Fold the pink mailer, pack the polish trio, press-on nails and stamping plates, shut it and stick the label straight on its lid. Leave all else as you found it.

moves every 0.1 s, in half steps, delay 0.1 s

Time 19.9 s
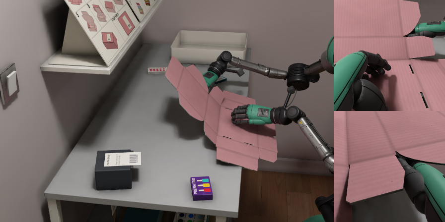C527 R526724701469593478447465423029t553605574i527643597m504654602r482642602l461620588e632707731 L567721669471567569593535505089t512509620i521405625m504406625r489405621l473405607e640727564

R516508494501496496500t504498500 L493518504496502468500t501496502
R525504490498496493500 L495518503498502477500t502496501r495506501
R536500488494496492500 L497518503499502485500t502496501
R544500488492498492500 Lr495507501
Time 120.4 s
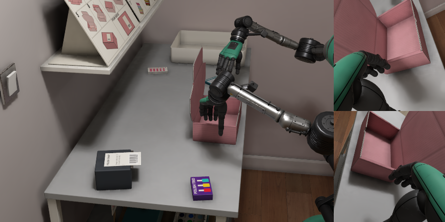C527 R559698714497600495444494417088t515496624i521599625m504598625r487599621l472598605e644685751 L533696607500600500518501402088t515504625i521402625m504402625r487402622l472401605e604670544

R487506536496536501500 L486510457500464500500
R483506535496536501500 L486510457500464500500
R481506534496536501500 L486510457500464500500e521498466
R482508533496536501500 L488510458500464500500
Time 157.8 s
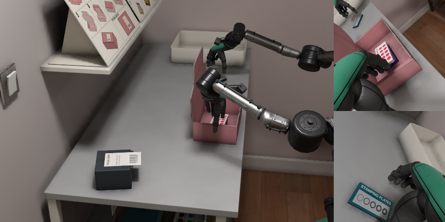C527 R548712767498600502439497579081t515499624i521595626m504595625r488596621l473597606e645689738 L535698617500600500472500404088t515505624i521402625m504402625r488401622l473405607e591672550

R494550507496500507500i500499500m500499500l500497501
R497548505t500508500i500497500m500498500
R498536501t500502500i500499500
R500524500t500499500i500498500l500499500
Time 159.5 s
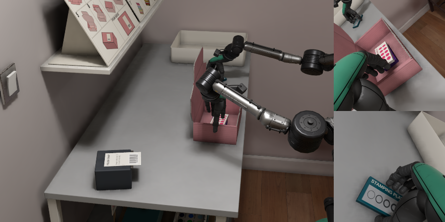C527 R546725768495600499439497579056t515511624i521582625m504582625r488582621l473583610e648693737 L535698617500600500472500404088t515505624i521402625m504402625r488401622l473405607e591672550

Rt500504500i500495500m500495500r500495500l500497500
Rt500505500i500495500m500496500r500495500l500497500
Rt500500501i501500500m500495500r500495500l500497500
Rt500505500i500498500m500501500r499500500l500495500
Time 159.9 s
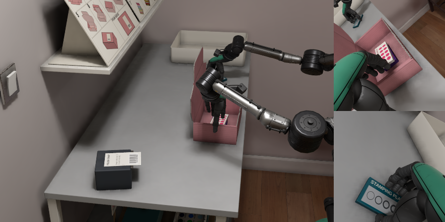C527 R546725768495600500439497579049t515513624i521577626m504577625r488576621l473579610e648693737 L535698617500600500472500404088t515505624i521402625m504402625r488401622l473405607e591672550

Rt500512499i500495499m500499500r500499500
Rt501517498i499492499r500499500
Ri500493499m500497499
Rt501516498i500491499m500495499l500498500
Rt500516498
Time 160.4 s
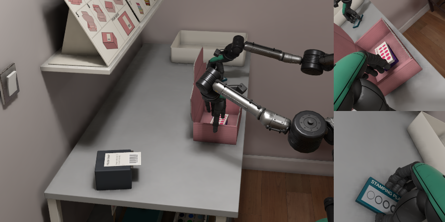C527 R546725768495600500439497579047t515515625i521576626m504576625r487576622l473573610e648693737 L535698617500600500472500404088t515505624i521402625m504402625r488401622l473405607e591672550

R500500500
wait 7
R502494500
R502486500
R500468500
R500454500
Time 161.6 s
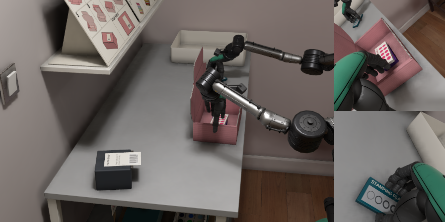C527 R546724768495600500439497579047t515515625i521576626m504577625r487576622l473573610e648693737 L535698617500600500472500404088t515505624i521402625m504402625r488401622l473405607e591672550

R500450498
R502460499
R502476500
hold
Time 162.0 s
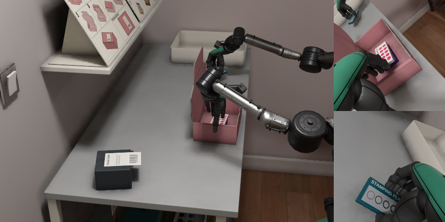C527 R546715768494600500439497579047t515515625i521576626m504577625r487576622l473573610e646690738 L535698617500600500472500404088t515505624i521402625m504402625r488401622l473405607e591672550

hold
hold
R503494480500496500500
R506488458500492500500
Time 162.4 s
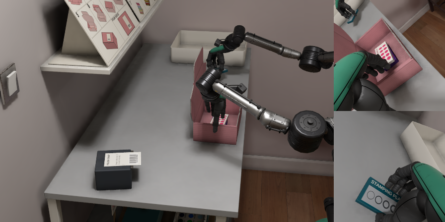C527 R547714768494600500439497579047t515515625i521576626m504577625r487576622l473573610e646690738 L535698617500600500472500404088t515505624i521402625m504402625r488401622l473405607e591672550

R510480436500488500500
R512472418500486500500
R514472411500484500500e508502502
R512472410500484500500t499516498r501497499e504500501
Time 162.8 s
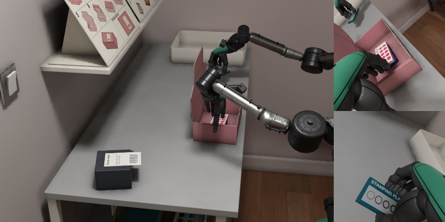C527 R548709753494600499432496573047t515515625i521576626m504577625r487576622l473573610e648692738 L535698617500600500472500404088t515505624i521402625m504402625r488401622l473405607e591672550

R514472411498484500500
R512472408498484500500
R512470408500484498500
R512472408500484498500t502512498i500492499m500494500r499499500l499496500
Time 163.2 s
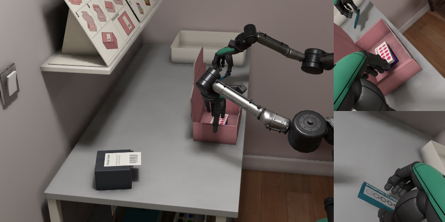C527 R551703733494600499424496565030t514527623i521569625m504573625r488573621l473573610e648692738 L535698617500600500472500404088t515505624i521402625m504402625r488401622l473405607e591672550

R510474410498484500500t502507498i500494499m500494499l499494500
R507480423498486500500t501498502i500499501m500497501r499497501l500497500
R504490460t500496502i500499501m500496501r500496501l500494500
Rt499497502i500499501r500496500l500494500
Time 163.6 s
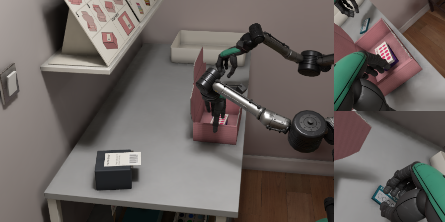C527 R553699716495600498417497556020t515532623i521565625m504568625r487571621l472568610e644693735 L535698617500600500472500404088t515505624i521402625m504402625r488401622l473405607e591672550

Rt500502500i500496500m500495500r500495500
R500500500500500500500t500503500i500496500m500495500r500495500l500494500
Rt500503500i500496500m500495500r500495500l500494500
Rt500503500i500496500m500495500r500495500l500494500
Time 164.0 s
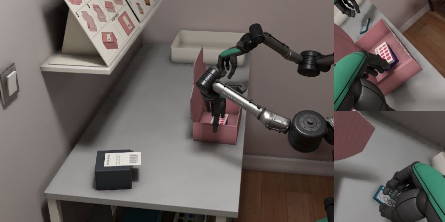C527 R553699716495600498417497556015t515532624i521561625m504562625r487565622l472561610e643694734 L535698617500600500472500404088t515505624i521402625m504402625r488401622l473405607e591672550

R502498500t500503500i500496500m500495500r500495500l500494499
Rt500503500i500496500m500495500r500495500
Rt500503500i500495500m500494500r500495500l500497500
Rt500503500i500495500m500494500r500495500
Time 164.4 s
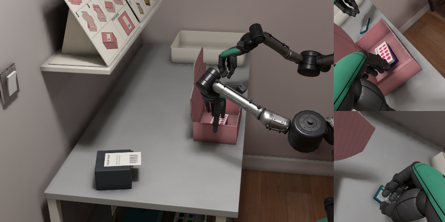C527 R553699716495600498417497556006t515535624i521556625m504556626r487559622l472554609e643693734 L535698617500600500472500404088t515505624i521402625m504402625r488401622l473405607e591672550

Rt500503500i500495500m500495500r500495500
Rt499500500i500499500m500502499r500499500l500502500
Rt500493500i500507499m500507498r500507500l501508500
Rt500487500i500514500m500514500r501510500l499516500
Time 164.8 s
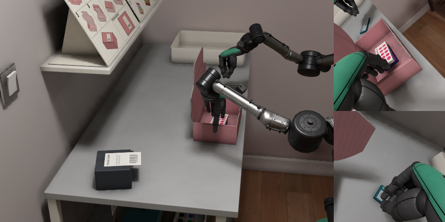C527 R553699716495600498417497556000t515538624i521552625m504553625r487555622l472554609e643694734 L535698617500600500472500404088t515505624i521402625m504402625r488401622l473405607e591672550

Rt500483500i500521500m500516500r501513500l500519500
Rt500482500i500521500m500517501r500514500l500519500
Rt500482500i500515500m500517500r500517500l500519500
Rt500484500i500518500m500519501r500521500l500519498
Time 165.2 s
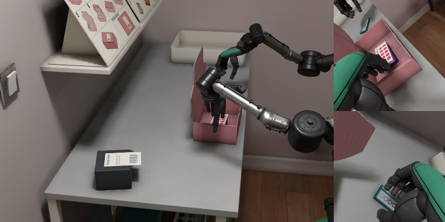C527 R553699716495600498417497556040t515518624i521575625m504572625r488571622l472577610e643694734 L535698617500600500472500404088t515505624i521402625m504402625r488401622l473405607e591672550

Rt500484500i500516500m500521500r500517501l500517496
Rt500482500i500521500m500520500r500518500l500515495
Rt501486500i500517499m500518500r500516499l500513494
Rt500491500m500512500
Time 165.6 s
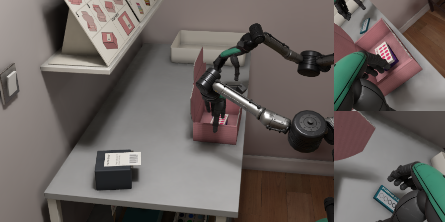C527 R553699716495600498417497556086t515497625i521598626m504597625r488595623l472599605e643693734 L535698617500600500472500404088t515505624i521402625m504402625r488401622l473405607e591672550

Rt500493499i500504499r500507499
Rr500505500
Rt500497499
R499504506500502500500t500508501i500492501m500495500r500493500l500496502
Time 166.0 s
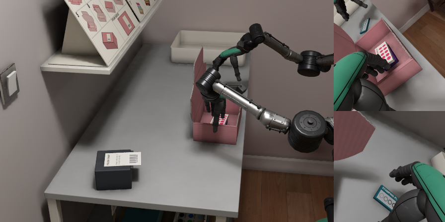C527 R553699716495600498417497556096t515488623i521605624m504606626r488606621l472605602e643693734 L535698617500600500472500404088t515505624i521402625m504402625r488401622l473405607e591672550

R496512517500504500500t500514502i500488501m500490500r500488500l500492504
R492524533500508498500t500514501i500488500m500489499r500488500l500492504
R488536549503510497500i500496500m500490500r500495500
R486544558503514497500i500497500m500495500r500496500l500495502
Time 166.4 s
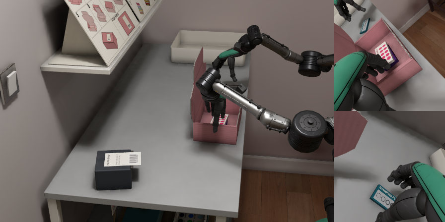C527 R551702721496600498420497559079t515500624i521592625m504596625r488594622l472597606e644694735 L535698617500600500472500404088t515505624i521402625m504402625r488401622l473405607e591672550

R485546562503514497500t500503498m501500500
R486546556503514497500t500506498i500495500m500501500
R488548547500512498500t500497500i500499500m500498500
R492550531500508500500t500497500l500498501
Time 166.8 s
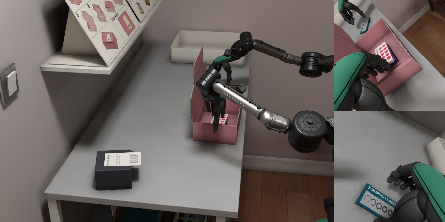C527 R549713733499600501426499567069t515507624i521589625m504593625r488592622l472593607e646695735 L535698617500600500472500404088t515505624i521402625m504402625r488401622l473405607e591672550

R496546516m500498500
R499540504i500501500
R502534500l500501500
R500526500
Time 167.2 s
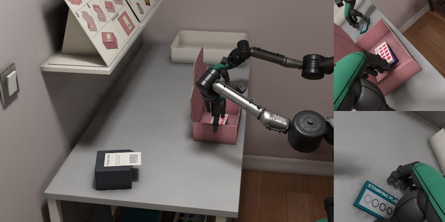C527 R548723737499600500428499569073t515503624i521590625m504591625r488592622l472592608e648698734 L535698617500600500472500404088t515505624i521402625m504402625r488401622l473405607e591672550

R500518500
R500510498
hold
hold
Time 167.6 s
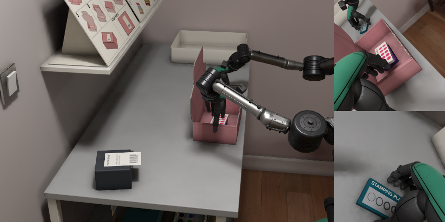C527 R548726737499600501428499569073t515503624i521591625m504591625r488591622l472593608e648699734 L535698617500600500472500404088t515505624i521402625m504402625r488401622l473405607e591671550

hold
Rt500501500i500493500m500494500
Ri501494500m499497501
Rt502510500i502497501m499497501
R500504500t502513501i502497501m499497501
Rm499497501
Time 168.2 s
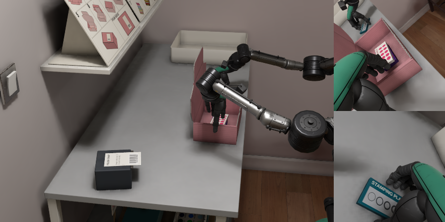C527 R548726736499600500428499569067t515504624i522585626m503588626r488591622l472593608e648699734 L535698617500600500472500404088t515505624i521402625m504402625r488401622l473405607e591672550

Ri500497501
R500506500i500497501m500497501
hold
Ri500496501
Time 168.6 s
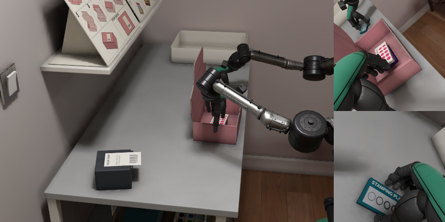C527 R548725736499600500428499569056t516512625i523582627m502585627r488591622l472593608e648699734 L535698617500600500472500404088t515505624i521402625m504402625r488401622l473405607e591672550

Rt500503500i500496500
Rt500502500i499495500m500499501
Ri499494500
Rm500500501
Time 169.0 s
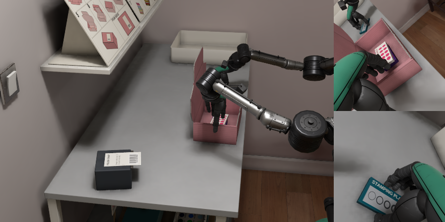C527 R548725736498600501428498569052t517513625i523578628m502583628r488591622l472593608e648699734 L535698617500600500472500404088t515505624i521402625m504402625r488401622l473405607e591672550

hold
R502506500502500500500
hold
R502504499502500500500
R502502499504500501500
